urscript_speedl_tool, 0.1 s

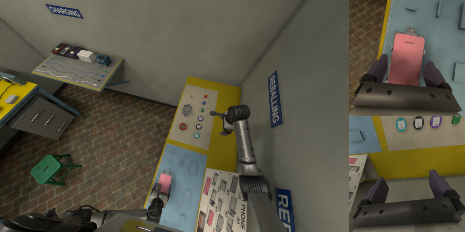R 300 659 257, -1 100 1, 19 -1 98, 94. L -78 881 -90, 15 79 59, 96 3 -28, 82. Base. Camera 1799, 0 90 44, 100 0 0

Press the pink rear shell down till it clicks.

speedl(in_tool([0.000, 0.000, 0.000, 0.00, 0.00, 0.00]), a=5) # right
rq_move(0) # right
speedl(in_tool([0.003, -0.002, 0.007, -0.06, 0.03, -0.04]), a=5) # left
rq_move(140) # left
set_base([0.000, 0.000, 0.00])
